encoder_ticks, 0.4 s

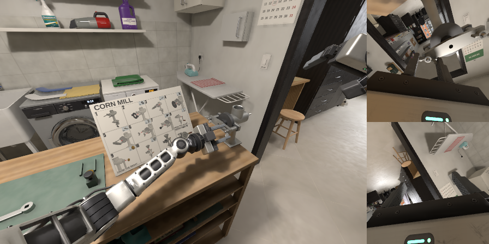R joints 68 38 -26 103 37 -91 51, 596 -270 1264, 88 0 -47, 18 93 33, 110. L joints 36 11 -37 74 93 -19 -103, 626 -30 1010, 66 -75 0, 57 51 65, 41. Torso joints 458. Base. Head 14 32. Camera 127 22 1353, 82 20 -53, 24 -97 0
2827,2478,1748,3220,2467,1015,2625,110,2461,2171,1631,2891,3104,1830,874,41,458,0,0,2048,2207,2412

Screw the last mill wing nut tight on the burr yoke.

2827,2479,1748,3220,2467,1015,2625,110,2454,2161,1647,2889,3094,1824,601,1,458,0,0,2048,2205,2412
